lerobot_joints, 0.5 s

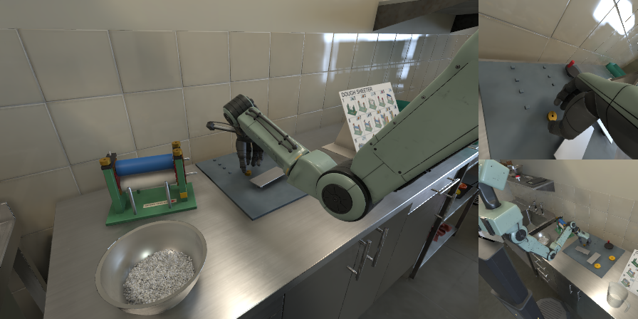R joints 13 23 88 -32 -91 55, 646 -229 54, 0 0 -100, 28 -96 0, 37, tips 19 28 148, 27 84 150, 5 84 149, -16 85 146. Torso joints 750. Base. Camera 209 378 448, 55 -71 -45, -79 -61 -2
{"j1.pos": 12.8, "j2.pos": 23.0, "j3.pos": 88.3, "j4.pos": -31.6, "j5.pos": -91.0, "j6.pos": 54.6, "grip.pos": 33, "thumb_x.pos": 18.9, "thumb_y.pos": 27.7, "thumb_z.pos": 148.2, "index_x.pos": 27.4, "index_y.pos": 84.3, "index_z.pos": 149.8, "middle_x.pos": 5.2, "middle_y.pos": 84.3, "middle_z.pos": 149.4, "ring_x.pos": -16.1, "ring_y.pos": 85.0, "ring_z.pos": 145.9, "t1.pos": 750.3, "forward.pos": 0.0, "left.pos": 0.0, "turn_left.pos": 0.0}

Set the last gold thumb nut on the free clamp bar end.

{"j1.pos": 12.8, "j2.pos": 22.1, "j3.pos": 85.5, "j4.pos": -31.6, "j5.pos": -87.8, "j6.pos": 56.6, "grip.pos": 33, "thumb_x.pos": 18.8, "thumb_y.pos": 27.8, "thumb_z.pos": 148.7, "index_x.pos": 27.6, "index_y.pos": 83.8, "index_z.pos": 149.7, "middle_x.pos": 5.3, "middle_y.pos": 84.3, "middle_z.pos": 149.3, "ring_x.pos": -16.1, "ring_y.pos": 85.0, "ring_z.pos": 145.9, "t1.pos": 750.3, "forward.pos": 0.0, "left.pos": 0.0, "turn_left.pos": 0.0}
